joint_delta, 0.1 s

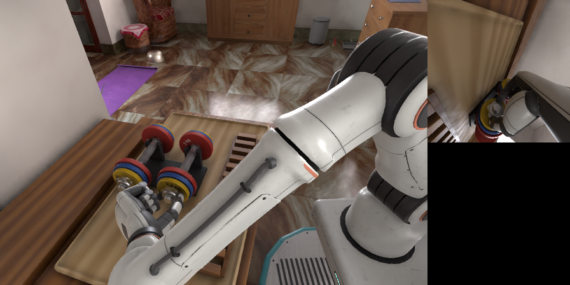R joints -21 29 101 -96 92 12, 599 -54 85, -36 -87 -34, 93 -29 -24, 23, tips 20 34 177, 23 94 177, 9 64 89, -14 61 80, -31 59 73. Torso joints 362. Base. Camera 463 332 596, 2 -76 -65, -100 1 -4

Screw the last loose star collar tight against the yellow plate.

R501504493507500486501t500499499i501502500m500499501r500500500l501500500 B500500500
